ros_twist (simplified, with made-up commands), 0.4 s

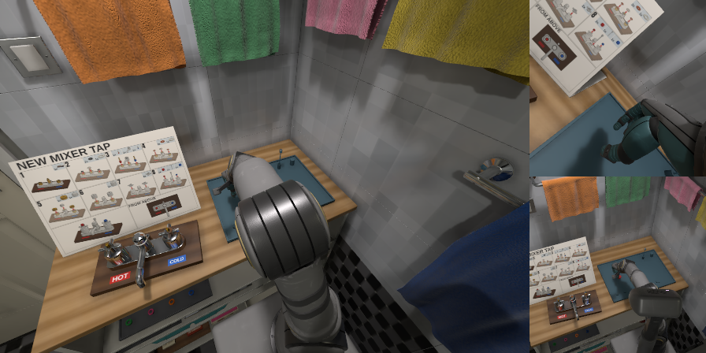R 499 10 89, 0 1 -100, 100 3 0, 17, tips 12 18 105, 13 60 105, 6 36 62. Base. Camera 13 122 624, 65 -32 -69, -45 -90 0

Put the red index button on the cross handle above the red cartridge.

twist: {linear: {x: 0.036, y: -0.058, z: -0.054}, angular: {x: -0.01, y: -0.01, z: -0.11}}
gripper: {position: 0.018}
thumb: {thumb_x: 0.000, thumb_y: 0.000, thumb_z: 0.000}
index: {index_x: 0.000, index_y: 0.000, index_z: 0.000}
middle: {middle_x: 0.000, middle_y: 0.000, middle_z: 0.000}
cmd_vel: {linear: {x: 0.000, y: 0.000}, angular: {z: 0.000}}
